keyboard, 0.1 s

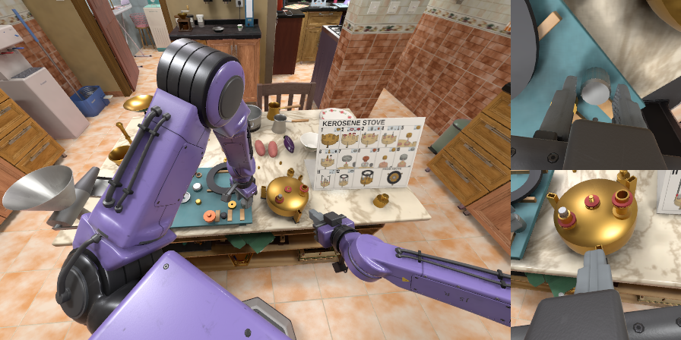R 185 538 279, -27 57 78, 95 0 32, 0. L -43 628 386, 0 100 0, 70 0 -72, 41. Base. Head 31 49. Camera 701, 0 75 66, 100 0 0

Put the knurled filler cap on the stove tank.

L> f1
